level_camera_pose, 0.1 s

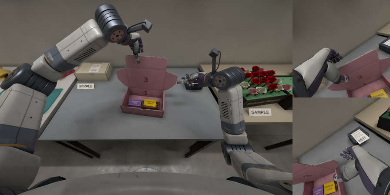R 201 366 436, -76 56 32, 57 35 75, 71, tips 15 4 125, 21 90 126, 4 90 125, -12 90 122, -28 92 108. L -34 247 490, 21 96 20, -14 23 -96, 62, tips 15 -8 125, 21 -86 126, 4 -84 126, -12 -84 121, -27 -84 110. Base. Head 0 50. Camera 565, 0 76 65, 100 0 0
R550591359424556532557535575071t500500500i500500500m500500500r500500500l500500500 L492562372521596520486523404062t500500500i500500500m500500500r500500500l500500500 B500500500 E500500

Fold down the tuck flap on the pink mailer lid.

R550591359424556532557535575072m500501500 L492566372521596519486523404054t500497500i500504500m500505500r500505500l500504500 E499500
